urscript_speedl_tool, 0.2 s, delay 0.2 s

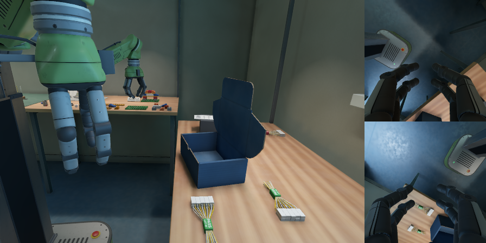R -139 124 252, 0 100 0, -57 0 82, 48, tips 18 -32 147, 18 32 147, -18 32 147, -18 -31 147. L -246 185 1029, 0 100 0, 76 0 65, 26, tips 18 21 147, 18 -21 146, -18 -21 146, -18 21 146. Base. Camera 367, 1 30 95, 100 -2 0

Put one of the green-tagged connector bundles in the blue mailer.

speedl(in_tool([-0.003, -0.001, 0.001, 0.00, 0.01, 0.00]), a=5) # right
rq_move(157) # right
set_thumb([0.000, 0.000, 0.000]) # right
set_index([0.000, 0.000, 0.000]) # right
set_middle([0.000, 0.000, 0.000]) # right
set_ring([0.000, 0.000, 0.000]) # right
speedl(in_tool([-0.001, 0.002, 0.001, 0.00, 0.00, 0.00]), a=5) # left
rq_move(203) # left
set_thumb([0.000, 0.000, 0.000]) # left
set_index([0.000, 0.000, 0.000]) # left
set_middle([0.000, 0.000, 0.000]) # left
set_ring([0.000, 0.000, 0.000]) # left
set_base([0.226, 0.002, -0.09])
